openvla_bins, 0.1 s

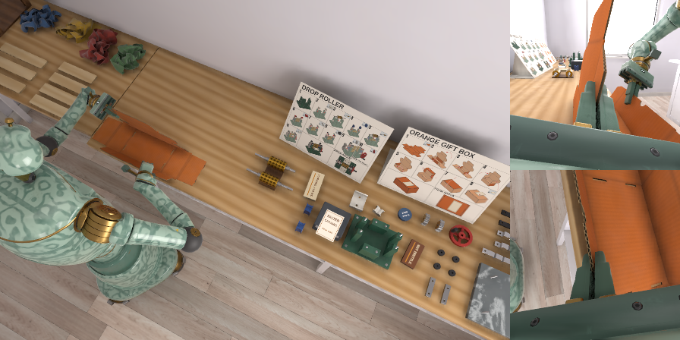R -494 -7 1625, -31 -31 90, 37 -91 -18, 3. L -605 -243 1614, 80 45 -39, -53 84 -14, 2. Base. Camera 1527, -2 -40 -92

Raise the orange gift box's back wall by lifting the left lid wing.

131 121 129 115 123 131 0 133 118 131 116 123 129 0 128 128 128
